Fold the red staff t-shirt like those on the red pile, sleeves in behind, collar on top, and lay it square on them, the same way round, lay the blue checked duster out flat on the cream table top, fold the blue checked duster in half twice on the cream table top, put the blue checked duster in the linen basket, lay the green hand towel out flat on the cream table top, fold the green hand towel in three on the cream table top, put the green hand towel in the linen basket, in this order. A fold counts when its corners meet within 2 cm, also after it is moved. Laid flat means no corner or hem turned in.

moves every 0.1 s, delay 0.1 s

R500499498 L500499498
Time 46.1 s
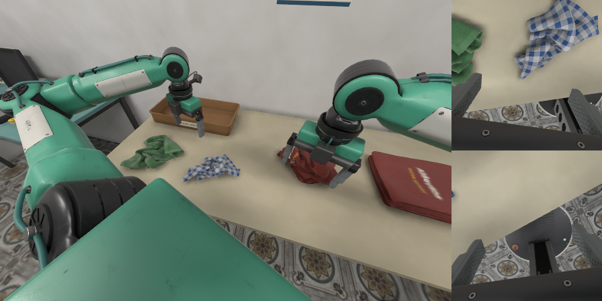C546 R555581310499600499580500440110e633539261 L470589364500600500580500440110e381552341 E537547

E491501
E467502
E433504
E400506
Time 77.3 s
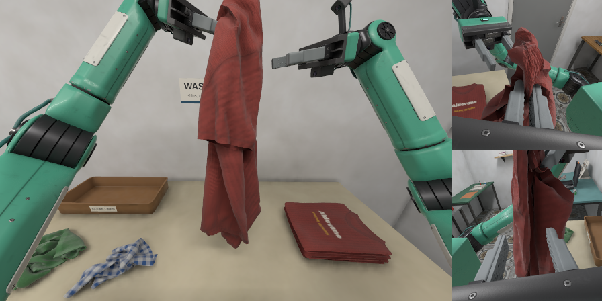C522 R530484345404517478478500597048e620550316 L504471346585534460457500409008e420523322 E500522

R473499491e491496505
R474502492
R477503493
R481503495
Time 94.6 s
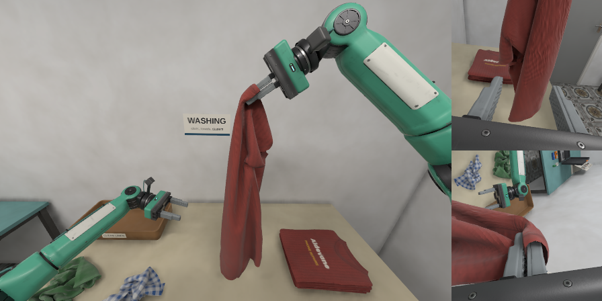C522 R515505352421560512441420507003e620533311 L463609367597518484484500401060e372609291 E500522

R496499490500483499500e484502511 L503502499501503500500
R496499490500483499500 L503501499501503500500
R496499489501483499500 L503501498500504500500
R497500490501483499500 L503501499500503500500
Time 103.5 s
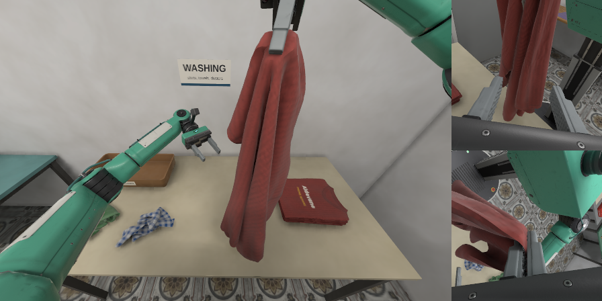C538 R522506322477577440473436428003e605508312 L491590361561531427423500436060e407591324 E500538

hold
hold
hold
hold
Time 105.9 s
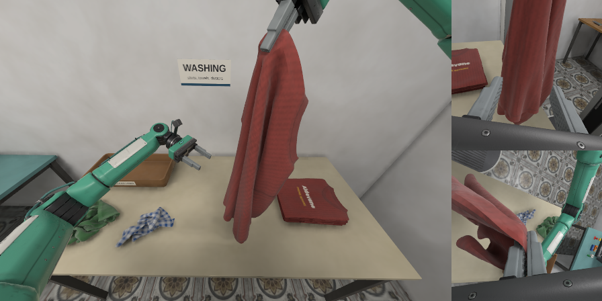C538 R521507337453584474429446455003e613511309 L484597359585529456453501412060e385600308 E500538

R502499510503514499500e503496495 L494504497500492500500
R501499510502514499500e503495495 L494503497500492500500
R501500510502514498500e502495495 L495503497500492499500
R501499509503514498500e502494494 L495504497499492499500
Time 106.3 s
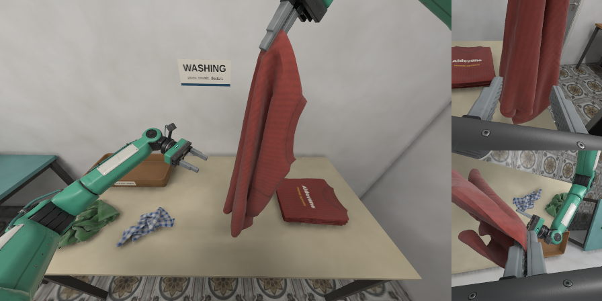C538 R521507342451586487420449469003e616509306 L481598358590528466464501407060e379601302 E500538

R502499509503514499500e502495495 L494504497499492500500
R502498510503514499500e501495495 L494503497500492500500
R502499510502514499500e500494495 L495503497500492499500
R502499509502514499500 L495504497500492499500
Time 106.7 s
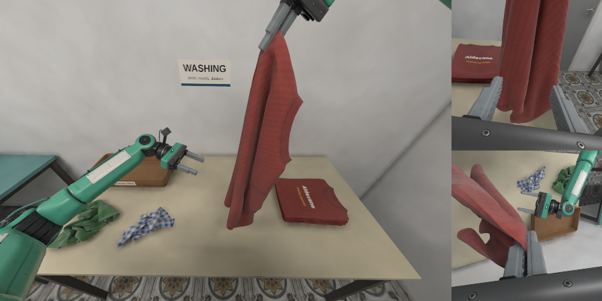C538 R522507347451587501414452485003e617506303 L479600357593527477476500403060e373602296 E500538

R502499509503513499500 L495503497500492500500
R502498507503512499500 L495503497500493500500
R502499506502510499500 L496502498500495499500
R502499504501507499500 L497501498500496500500
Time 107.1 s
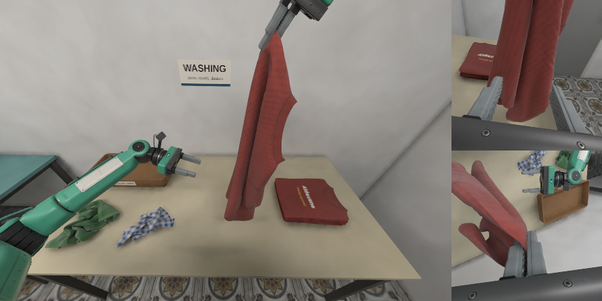C538 R522507351454588513411454500003e618504301 L477602357596527488487500401060e369603290 E500538

L499500499500498500500
hold
hold
hold
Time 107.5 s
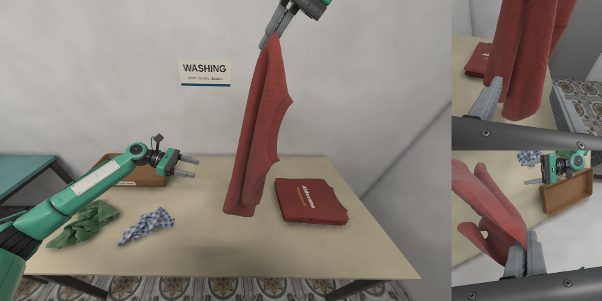C538 R523507353456588516411454505003e617503300 L476603357596526491491500400060e367603288 E500538

R501499498 L501499498
hold
hold
hold
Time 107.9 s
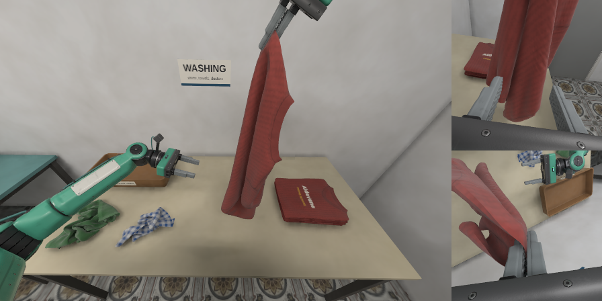C538 R523507353456588516411454505003e617503300 L476603356596526491491500400060e367603288 E500538

hold
hold
hold
hold
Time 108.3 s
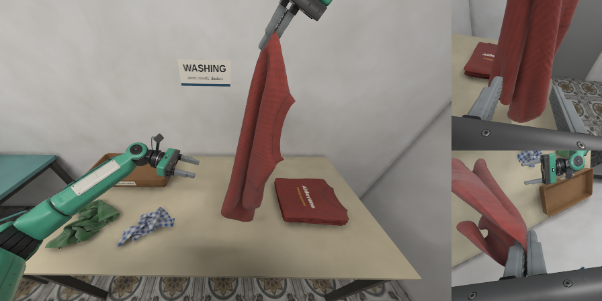C538 R523507353456588516411454505003e617503300 L476603356596526491491500400060e367603288 E500538

hold
hold
hold
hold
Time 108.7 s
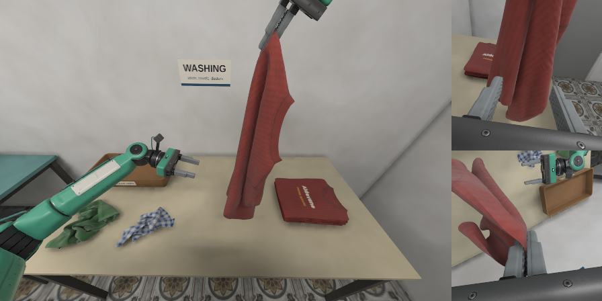C538 R523507353456588516411454505003e617503300 L476603356596526491491500400060e367603288 E500538

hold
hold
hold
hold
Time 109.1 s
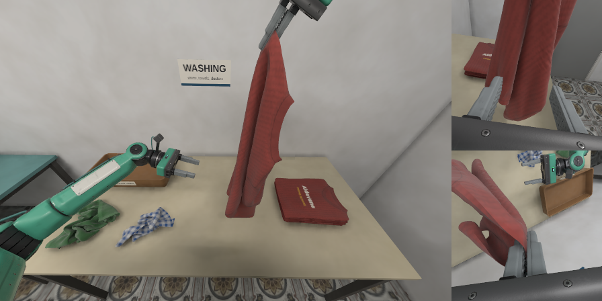C538 R523507353456588516411454505003e617503300 L476603356596526491491500400060e367603288 E500538

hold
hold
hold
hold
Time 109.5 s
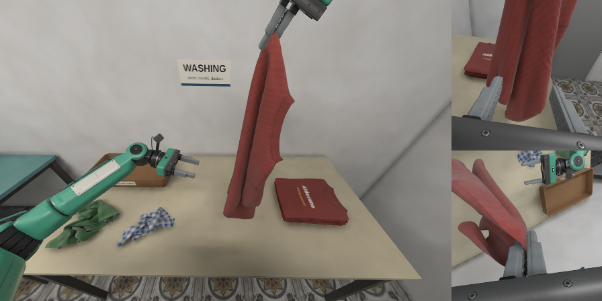C538 R523507353456588516411454505003e617503300 L476603356596526491491500400060e367603288 E500538

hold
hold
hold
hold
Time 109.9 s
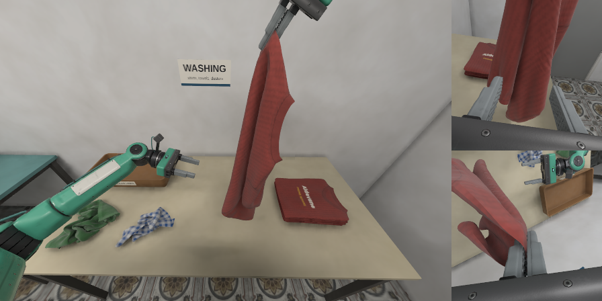C538 R523507353456588516411454505003e617503300 L476603356596526491491500400060e367603288 E500538

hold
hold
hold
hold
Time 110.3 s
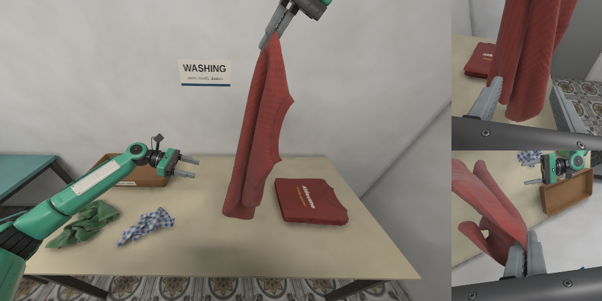C538 R523507353456588516411454505003e617503300 L476603356596526491491500400060e367603288 E500538

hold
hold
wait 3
R500499501 L502498497500497501510
R499499504 L503497494500493501500
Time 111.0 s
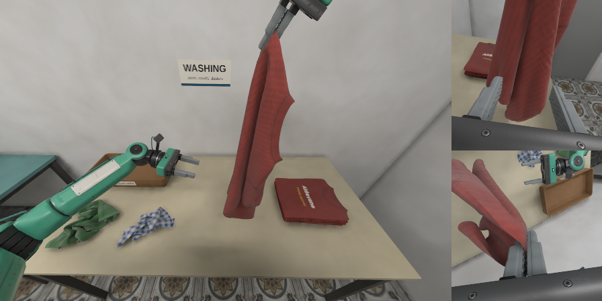C538 R523507353456588516411454505003e617503300 L476603356596526491491500400060e367603288 E500538

R497499506 L504495491500489501500
R496498508e491497505 L505494490500487502500e486488488
R496498509 L505494489500486502500e486484489
R496499509 L505494489500486502500
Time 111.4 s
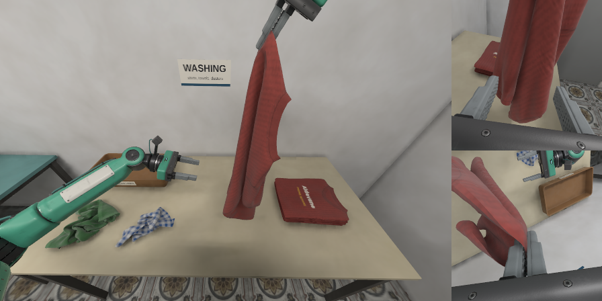C538 R521507356456588516411454505003e615502302 L478601354596528505505499400070e362600283 E500538

R497499510500501500500 L506494489500486502500
R497499510 L506494490500487502500
R496499510 L505494490500487502500
R496499510 L505494489500486502500
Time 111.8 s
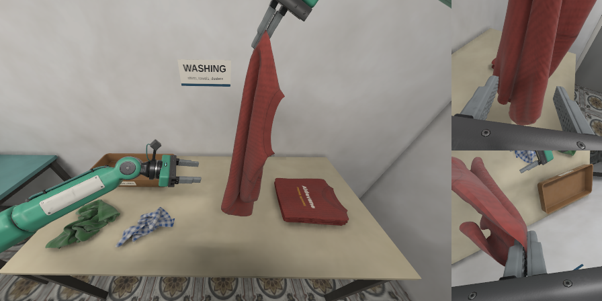C538 R519507361456588516411455506003e611502304 L480599350592531524526500403070e357592279 E500538

R497499510 L506494489499486502500
R497499509 L507494489499486501500
R497499509 L509495491500486501500
R497499509 L511495493500486502500
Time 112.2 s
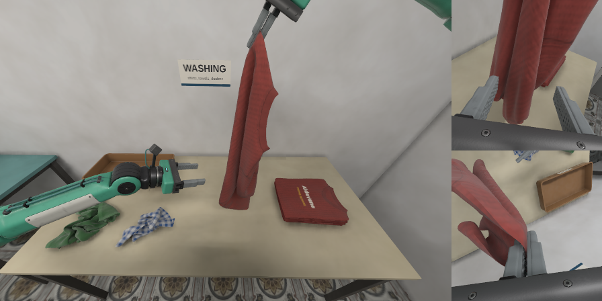C538 R518507366456588516411455506003e608502307 L482597346585534540543500410070e354587278 E500538

R497499509e489498504 L512495496500486501500
R497499509 L513495497500486500500e523529516
R497498509 L515495497499486500500e527529521
R497498509 L517495497499485500500e533530525
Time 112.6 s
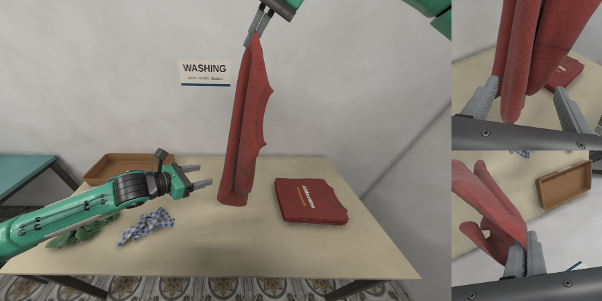C538 R516507371456588516411455506003e604502308 L487595343573535558562500422070e361598282 E500538

R497499509 L518496497500485501500e539531527
R497499509 L518496497500486501500
R497499508 L517496497500486501500
R496499508 L517496497500486501500
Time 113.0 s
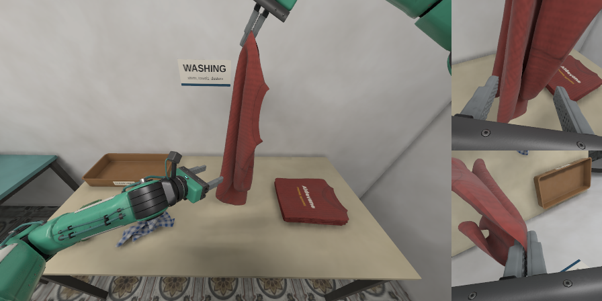C538 R514507375456588516411455506003e599502310 L494594343559536572577500437070e377611293 E500538

R496499508 L517496497500486500500
R496498508 L516496497499486500500
R497498508 L515496496499487501500
R497499507 L514496496500488501500
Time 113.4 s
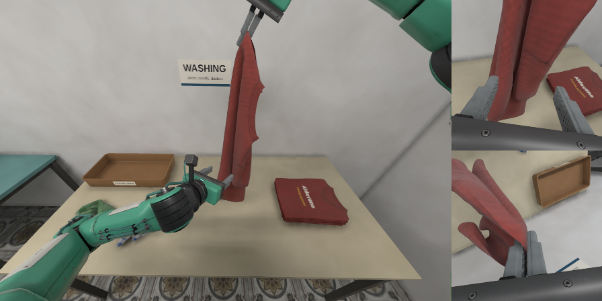C538 R512507380456588516411455506003e595502312 L501592342543536583589500454070e398620303 E500538

R498499505 L511497497500490500500
R498499503 L508498497500493500500
L504498497500496500500
hold
